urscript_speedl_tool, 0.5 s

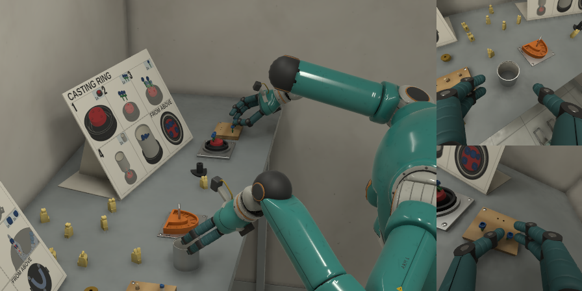R 60 813 1978, -84 53 14, -7 -35 94, 15, tips 0 -16 145, 12 16 147, -12 16 147. L -22 760 1216, -52 71 48, 68 0 73, 80, tips 0 49 145, 12 -48 146, -12 -48 146. Base. Camera 1706, 0 42 91, 100 0 0

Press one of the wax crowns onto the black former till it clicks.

speedl(in_tool([0.000, -0.002, 0.001, 0.00, 0.01, -0.06]), a=5) # right
rq_move(255) # right
set_thumb([0.000, 0.014, 0.000]) # right
set_index([0.000, -0.018, 0.000]) # right
set_middle([0.000, -0.017, 0.000]) # right
speedl(in_tool([0.000, 0.000, 0.000, 0.00, 0.00, 0.00]), a=5) # left
rq_move(93) # left
set_thumb([0.000, 0.000, 0.000]) # left
set_index([0.000, 0.000, 0.000]) # left
set_middle([0.000, 0.000, 0.000]) # left
set_base([0.000, 0.000, 0.000])
